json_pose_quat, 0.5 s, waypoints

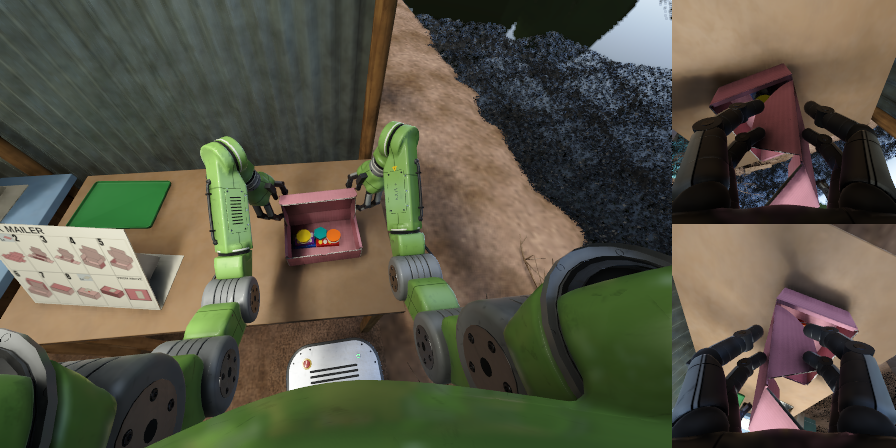R 564 -147 199, 15 27 -95, -93 -30 -23, 44, tips 18 -30 147, 18 30 147, -18 31 147, -18 -30 147. L 563 111 198, 15 -26 -95, 93 -30 23, 44, tips 18 30 146, 18 -30 146, -18 -31 147, -18 31 146. Base. Camera 103 -10 808, 52 -7 -85, -14 -99 0
{"right": {"position": [0.564, -0.147, 0.199], "rotation": [0.154, -0.806, 0.572, 0.017], "gripper": 0.044, "thumb": [0.018, -0.030, 0.147], "index": [0.018, 0.030, 0.147], "middle": [-0.018, 0.031, 0.147], "ring": [-0.018, -0.030, 0.147]}, "left": {"position": [0.563, 0.111, 0.198], "rotation": [0.152, 0.805, 0.574, -0.017], "gripper": 0.044, "thumb": [0.018, 0.030, 0.146], "index": [0.018, -0.030, 0.146], "middle": [-0.018, -0.031, 0.147], "ring": [-0.018, 0.031, 0.146]}, "base": [0.000, 0.000, 0.000]}

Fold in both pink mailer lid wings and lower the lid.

{"right": {"position": [0.535, -0.146, 0.179], "rotation": [0.227, -0.802, 0.546, -0.087], "middle": [-0.018, 0.029, 0.146], "ring": [-0.018, -0.030, 0.146]}, "left": {"position": [0.535, 0.111, 0.178], "rotation": [0.225, 0.801, 0.548, 0.086], "middle": [-0.018, -0.030, 0.147]}}
